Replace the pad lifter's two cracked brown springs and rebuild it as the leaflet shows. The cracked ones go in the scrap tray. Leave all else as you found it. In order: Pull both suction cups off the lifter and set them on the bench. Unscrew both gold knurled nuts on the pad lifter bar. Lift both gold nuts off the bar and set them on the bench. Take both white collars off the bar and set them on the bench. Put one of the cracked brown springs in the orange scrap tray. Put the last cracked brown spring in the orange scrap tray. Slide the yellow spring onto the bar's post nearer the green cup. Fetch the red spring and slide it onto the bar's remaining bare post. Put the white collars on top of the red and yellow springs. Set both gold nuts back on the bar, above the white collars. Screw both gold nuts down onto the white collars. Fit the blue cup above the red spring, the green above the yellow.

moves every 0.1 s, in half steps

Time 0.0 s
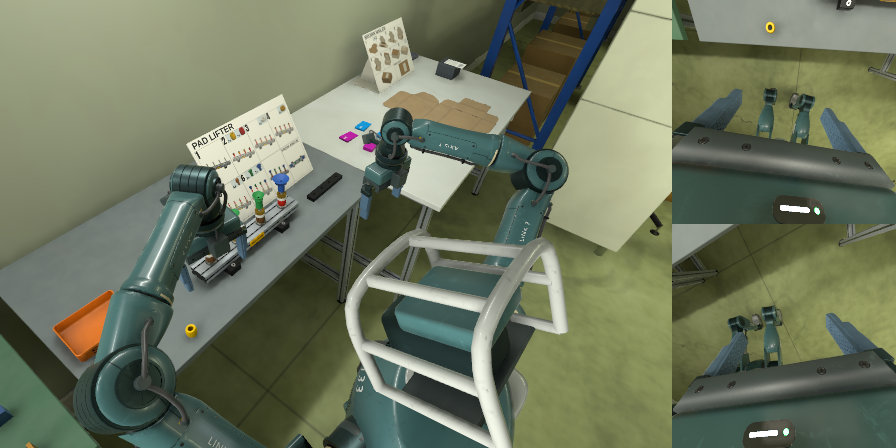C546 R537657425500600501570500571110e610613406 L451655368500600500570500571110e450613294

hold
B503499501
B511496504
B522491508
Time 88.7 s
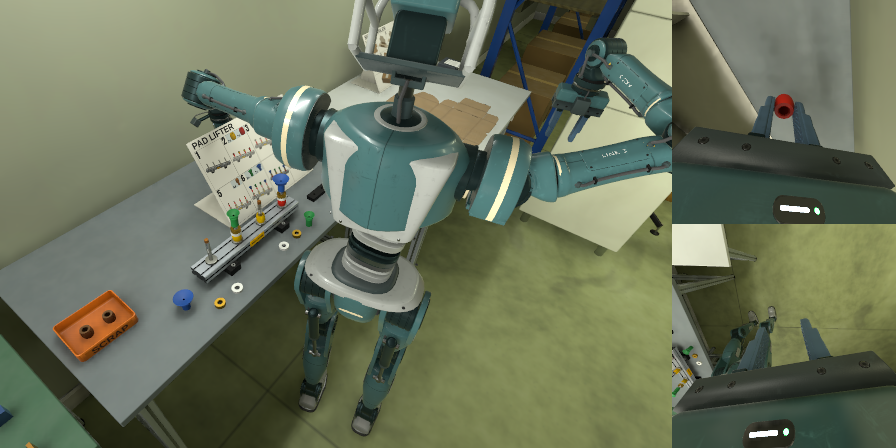C546 R656630472500600501594500465046e664587398 L409709549500600501462499593026e420620483

L500394500
L500396500500504500500
L500398500500510500500
L500404500498520500500
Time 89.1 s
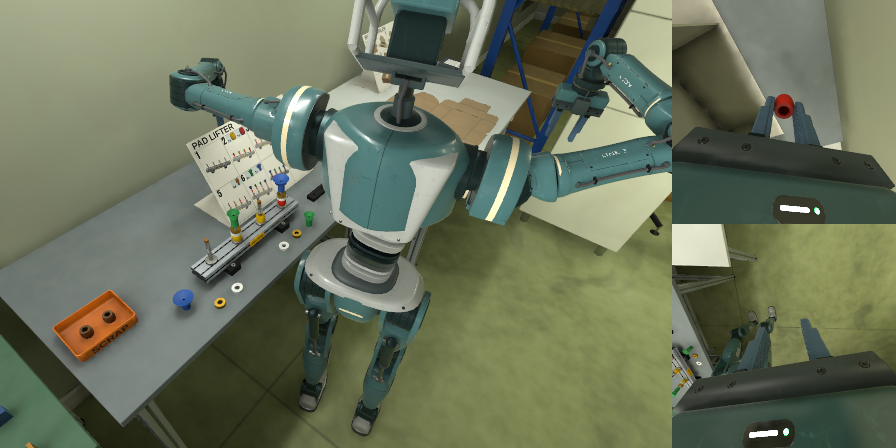C546 R656630472500600501594500465046e664587398 L409690549500600501464499593026e415617475

L500410500498532500500
L504412503500538500500
L506412503500536502500
L513414506500536502500
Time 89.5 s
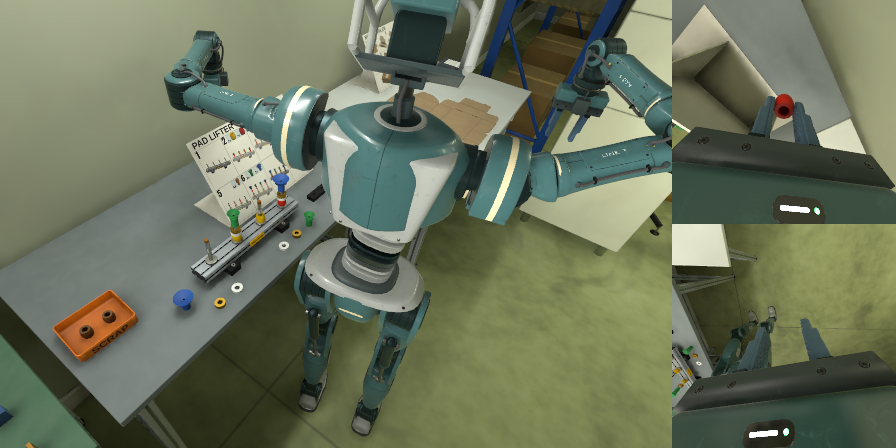C546 R656630472500600501594500465046e664587398 L409667549500600501489499599026e415616474

L524418512500538500500
L542430517500536500500
L557444521500536500500
L571462527500538502500
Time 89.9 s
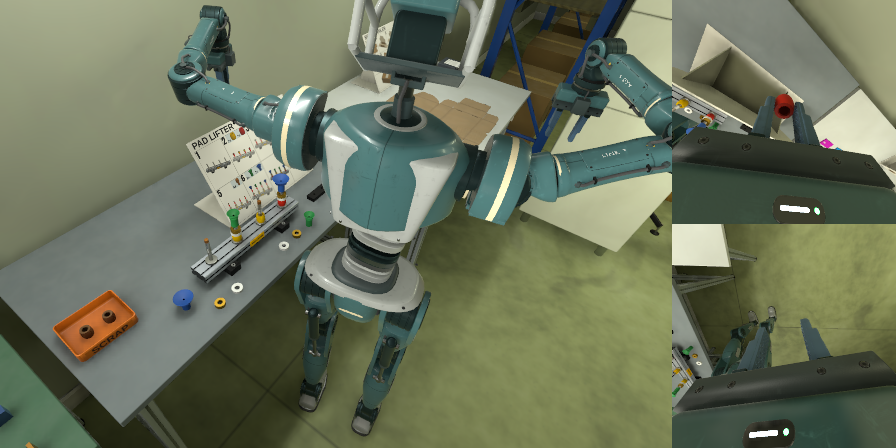C546 R656630472501600501594500465046e664587398 L418652553501600501517499599026e417613479

L579478526498536502500e523478534
L583486525498536500500
L584488521500536498500
L584494517500536498500
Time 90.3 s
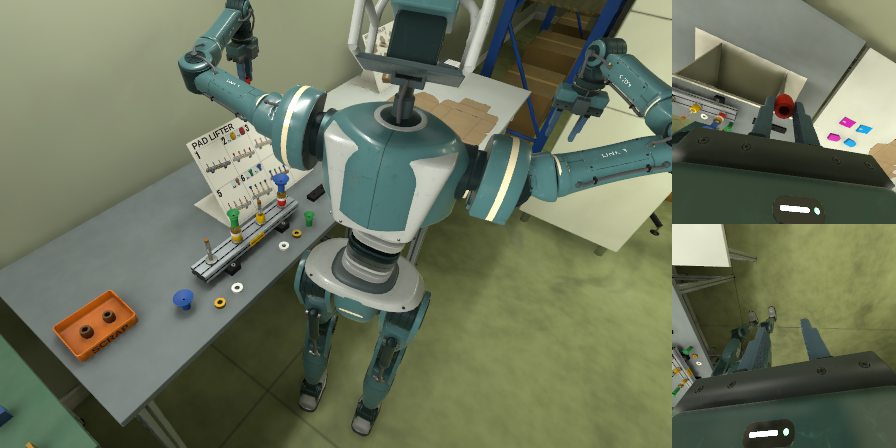C546 R656630472501600501594500465046e664587398 L435648558500600500543500590026e422609486

L587494513500536500500
L588492509500536500500
L586490505500536500500
L587490499500536500500
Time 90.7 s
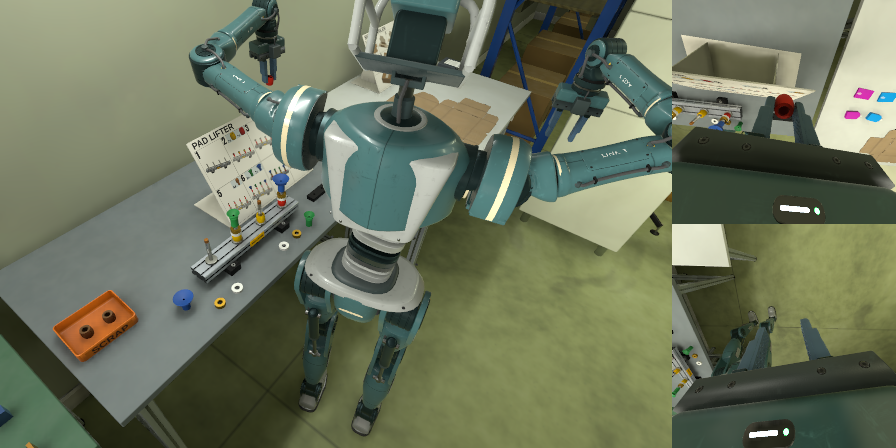C546 R656630472500600501594500465046e664587398 L454646560500600500566500575026e427607492

L586492495500536498500e521484519
L585490489500536498500
L583486484500536500500
L584486479500536500500
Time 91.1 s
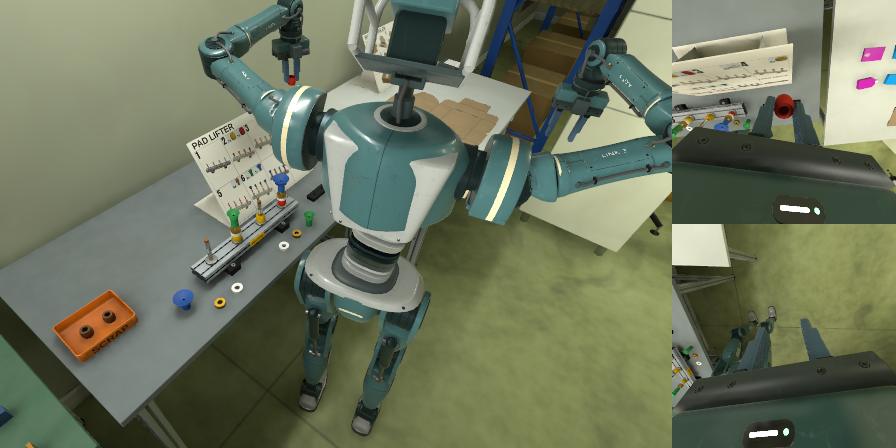C546 R656630472500600501594500465046e664587398 L473644558500600501584500554026e432604496

L583486474500536500500
L580486468500538500500
L578484463500538500500
L575484459500536500500
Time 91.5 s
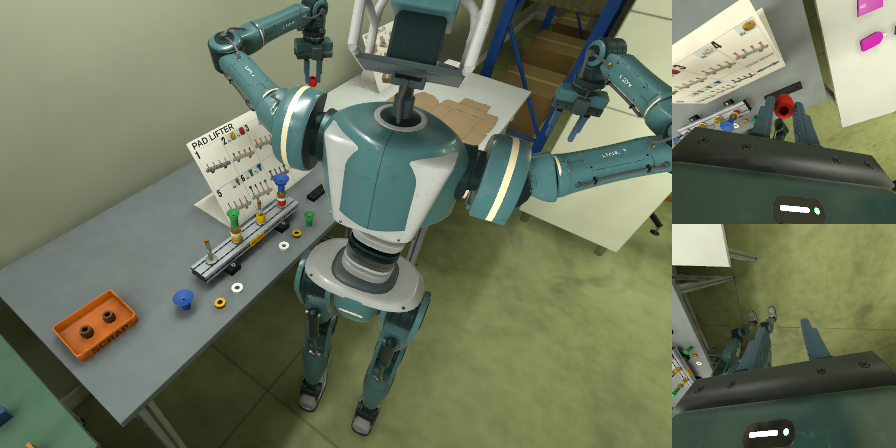C546 R656630472500600501594500465046e664587398 L491641551500600501596500529026e437602500

L573482457500536500500e524480514
L570482452498536500500
L567480447498536500500
L563480443500536500500
